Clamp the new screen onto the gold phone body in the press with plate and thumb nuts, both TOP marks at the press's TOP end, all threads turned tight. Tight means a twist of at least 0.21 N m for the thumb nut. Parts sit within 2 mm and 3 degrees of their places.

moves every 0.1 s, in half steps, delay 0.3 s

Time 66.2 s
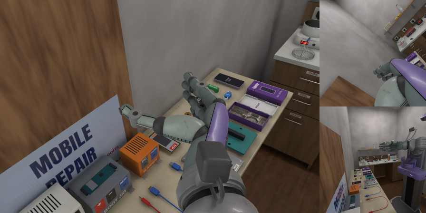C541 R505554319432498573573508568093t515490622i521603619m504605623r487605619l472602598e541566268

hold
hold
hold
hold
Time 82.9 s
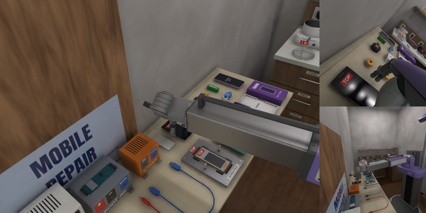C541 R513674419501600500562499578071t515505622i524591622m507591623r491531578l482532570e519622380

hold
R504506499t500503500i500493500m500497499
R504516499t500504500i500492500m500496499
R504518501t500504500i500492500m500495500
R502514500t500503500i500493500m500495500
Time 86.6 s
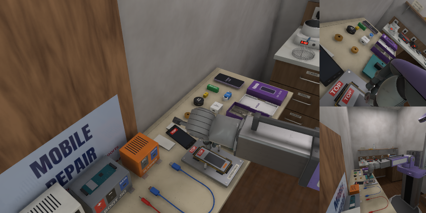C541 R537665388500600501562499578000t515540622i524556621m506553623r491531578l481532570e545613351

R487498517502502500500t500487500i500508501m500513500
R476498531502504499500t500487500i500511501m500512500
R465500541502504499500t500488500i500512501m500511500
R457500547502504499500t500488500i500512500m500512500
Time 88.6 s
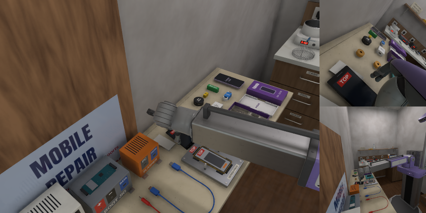C541 R518674409503600504568495573071t515505622i524590623m507591623r491531578l481532570e522623371

R502504507
R501502513
R501502519
R502502525
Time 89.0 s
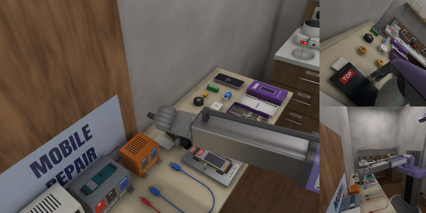C541 R518678409503600504568495573072t515504622i524590623m507591623r491531578l481532570e522626371

R501502527t503502500
R501502529t504502499
R501502527t505503499
R501502523
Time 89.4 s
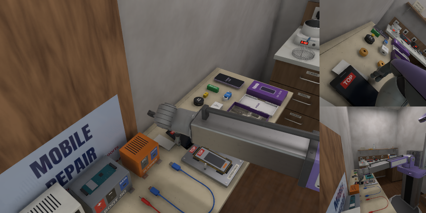C541 R518678412503600503568496574073t512503622i524590623m507591623r491531578l481532570e521626375

R500500516t505502500
hold
R498498501
R493494494
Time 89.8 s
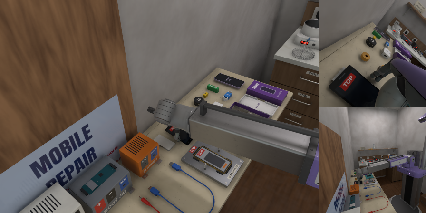C541 R518678417503600503568496573071t514505621i524590623m507591623r491531578l481532570e521626379

R491486494498498501500t503501501
R491480494495498503500t499500501
R495482497497498503500t497499500
R497488497497498503500t497499500
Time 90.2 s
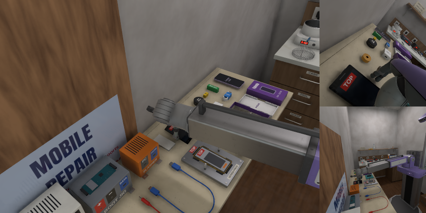C541 R516677417503600504568495573070t518506621i524590623m507591623r491531578l481532570e520625378

hold
hold
hold
hold
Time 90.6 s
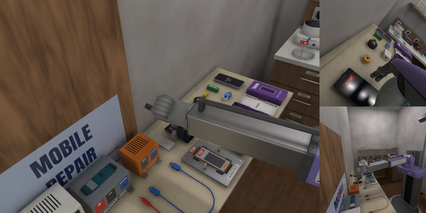C541 R515675416501600501567499575071t515505622i524590623m507591623r491531578l481532570e520622379

hold
R504496501
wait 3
R507508498500502500500t500503500i500497500m500496500
R511518497t500505500i500496500m500495500
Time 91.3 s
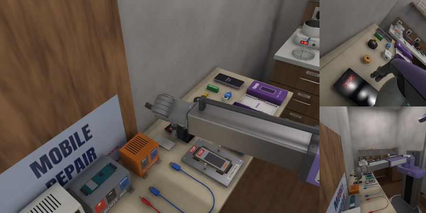C541 R515674416501600501566499575071t515505622i524590623m507591623r491531578l481532570e520622379

R509518496i500495500m500495500
R504514499i500494500m500495500
Rt500502500i500493500m500495500
Ri500493500m500495500
Rt500503500i500493500m500495500
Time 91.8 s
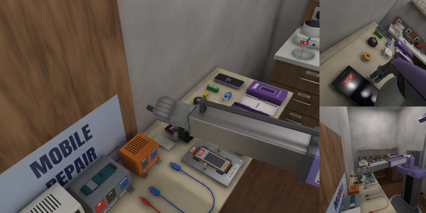C541 R516678416501600501567499574062t515509622i524586623m507586623r491531578l481532570e521625378

Rt500504500i500494500m500495500
Rt500505500i500499500m500495500
Rt500500499i500501500m500495500
Rt500503500i500499500m500499500
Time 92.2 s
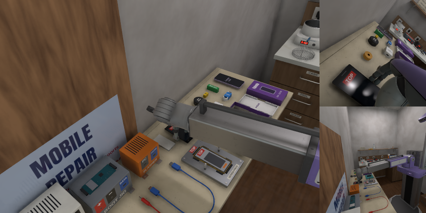C541 R516678416501600500567499574054t515510622i524578623m506580623r491531578l481532570e521625378

Rt500510499i499494500m500496499r500500498l501500499
Rt501519497i499491499m500493498r501499496l502499496
R502496500t501524496i499490499m499490497
R502486500t501522496i499490499r500499496l502500496
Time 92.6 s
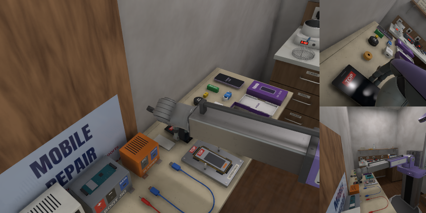C541 R516678416501600500567499574052t515510622i524577623m506578623r491531578l481532570e521625378

R502478500i499487499m499488497r500499496l502500496
R502472499r500499496
R502478499r500499496l501499496
R502486499r500499496l500499496
